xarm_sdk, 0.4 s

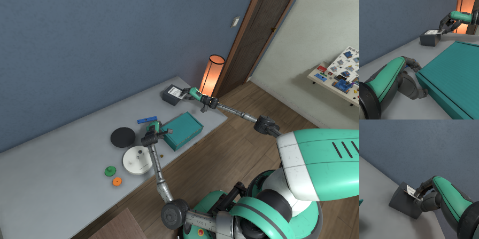R 792 -186 82, 71 22 -67, 64 21 74, 6, tips 15 36 124, 24 57 126, 6 57 125, -10 40 66, -22 39 59. L 664 110 49, -4 -47 -88, -90 40 -18, 61, tips 15 -9 124, 23 -85 126, 7 -85 125, -10 -41 66, -22 -39 60. Base. Camera 247 514 904, 38 -50 -78, -66 -73 15
right.set_servo_cartesian([791.8, -186.1, 82.1, 132.3, 0.3, 107.5])
right.set_gripper_position(56)
right.move_thumb(15.3, 35.7, 124.3)
right.move_index(23.6, 57.2, 125.8)
right.move_middle(6.4, 56.9, 125.5)
right.move_ring(-10.0, 40.0, 65.7)
right.move_little(-21.6, 39.2, 59.4)
left.set_servo_cartesian([664.1, 110.1, 49.0, -168.6, -25.9, -119.0])
left.set_gripper_position(543)
left.move_thumb(14.8, -8.7, 124.1)
left.move_index(23.5, -84.8, 125.7)
left.move_middle(6.7, -85.1, 125.2)
left.move_ring(-9.9, -40.6, 65.9)
left.move_little(-21.8, -39.4, 59.6)
base.move(0.0, 0.0, 0.0)

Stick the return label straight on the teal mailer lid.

right.set_servo_cartesian([791.6, -186.3, 82.2, 132.3, 0.3, 107.5])
right.set_gripper_position(0)
right.move_thumb(15.8, 44.5, 121.6)
right.move_index(22.6, 50.6, 123.5)
right.move_middle(6.1, 50.3, 123.4)
right.move_ring(-10.1, 40.0, 64.7)
right.move_little(-21.4, 39.2, 59.5)
left.set_servo_cartesian([664.1, 109.9, 48.9, -168.6, -25.9, -119.0])
left.set_gripper_position(547)
left.move_thumb(14.9, -8.9, 124.1)
left.move_index(23.4, -85.0, 125.7)
left.move_middle(6.6, -85.3, 125.2)
left.move_ring(-9.9, -40.6, 66.0)
left.move_little(-21.6, -39.5, 59.6)
base.move(-0.1, 0.0, 0.0)
